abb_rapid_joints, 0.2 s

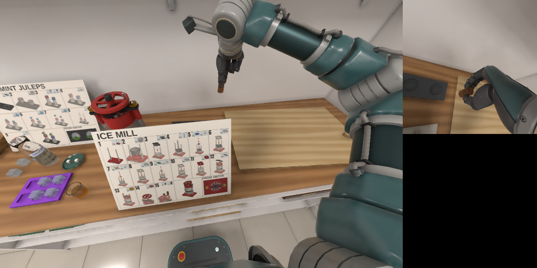R joints 109 44 -84 101 71 -98 77, 577 -157 316, 0 2 -100, 91 -41 -1, 14, tips 15 30 124, 24 59 125, 7 60 125, -10 43 56, -22 42 51. Torso joints 636. Base. Head -9 49. Camera 131 -15 555, 65 -10 -75, -15 -99 0
MoveAbsJ [109.0,44.0,-84.4,101.5,70.8,-98.1,77.1], vmax, fine, tool0;
g_MoveTo 14.2;
Set_thumb [15.2,30.3,123.9];
Set_index [23.9,59.1,125.4];
Set_middle [6.8,60.0,125.4];
Set_ring [-10.3,43.0,56.1];
Set_little [-22.1,42.3,50.8];
Set_torso [636.1];
Set_base [0.0,0.0,0.0];
Set_head [-8.6,48.7];

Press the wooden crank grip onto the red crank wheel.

MoveAbsJ [109.0,37.6,-82.8,99.7,72.1,-97.2,76.0], vmax, fine, tool0;
g_MoveTo 0.0;
Set_thumb [16.2,43.3,120.0];
Set_index [22.5,51.7,123.0];
Set_middle [6.5,53.9,123.0];
Set_ring [-10.6,42.4,55.9];
Set_little [-21.7,42.3,50.6];
Set_torso [638.3];
Set_base [0.0,0.1,0.0];
